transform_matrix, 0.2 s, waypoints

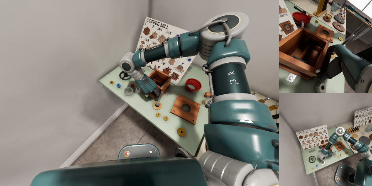R 440 -92 45, 14 -13 -98, -69 -72 0, 89, tips 15 -3 124, 24 100 125, 6 100 125, -10 42 56, -22 42 51. Base. Camera 124 -7 517, 54 -4 -84, -7 -100 0
matrix: 0.709 -0.692 0.138 0.440 -0.680 -0.722 -0.126 -0.092 0.187 -0.004 -0.982 0.045; gripper: 0.089; thumb: 0.015 -0.003 0.124; index: 0.024 0.100 0.125; middle: 0.006 0.100 0.125; ring: -0.010 0.042 0.056; little: -0.022 0.042 0.051
base: 0.000 0.000 0.000

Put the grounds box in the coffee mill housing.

matrix: 0.713 -0.689 0.128 0.440 -0.679 -0.724 -0.117 -0.092 0.173 -0.004 -0.985 0.045; gripper: 0.094; thumb: 0.014 -0.006 0.124; index: 0.024 0.103 0.125; middle: 0.006 0.104 0.125; ring: -0.010 0.041 0.057; little: -0.021 0.041 0.051
